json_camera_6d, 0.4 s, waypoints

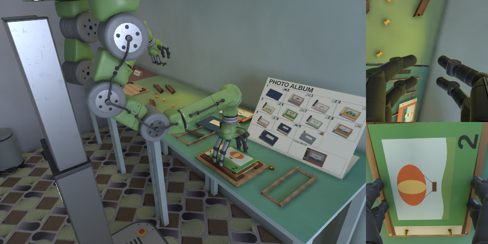R 193 135 976, 9 91 42, -81 31 -50, 120, tips 18 -68 147, 18 68 147, -18 68 147, -18 -68 147. L -111 -365 1407, 39 37 84, 41 -89 20, 29, tips 18 23 146, 18 -23 146, -18 -22 146, -18 23 147. Base. Camera 611, -5 -89 -46
{"right": {"position": [0.193, 0.135, 0.976], "rotation": [0.579, 0.292, -0.761, -0.810, 0.308, -0.498], "gripper": 0.120, "thumb": [0.018, -0.068, 0.147], "index": [0.018, 0.068, 0.147], "middle": [-0.018, 0.068, 0.147], "ring": [-0.018, -0.068, 0.147]}, "left": {"position": [-0.111, -0.365, 1.407], "rotation": [-0.822, -0.272, 0.500, 0.413, -0.889, 0.196], "gripper": 0.029, "thumb": [0.018, 0.023, 0.146], "index": [0.018, -0.023, 0.146], "middle": [-0.018, -0.022, 0.146], "ring": [-0.018, 0.023, 0.147]}, "base": [0.000, 0.000, 0.000]}

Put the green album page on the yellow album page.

{"right": {"position": [0.193, 0.138, 0.979], "rotation": [0.579, 0.291, -0.762, -0.811, 0.309, -0.498], "gripper": 0.106, "thumb": [0.018, -0.057, 0.150], "index": [0.018, 0.052, 0.151], "middle": [-0.018, 0.047, 0.151], "ring": [-0.018, -0.048, 0.150]}, "left": {"position": [-0.111, -0.365, 1.407], "rotation": [-0.822, -0.271, 0.501, 0.413, -0.889, 0.197], "gripper": 0.030, "thumb": [0.018, 0.023, 0.146], "index": [0.018, -0.023, 0.146], "middle": [-0.018, -0.023, 0.146], "ring": [-0.018, 0.023, 0.146]}, "base": [0.000, 0.000, 0.000]}
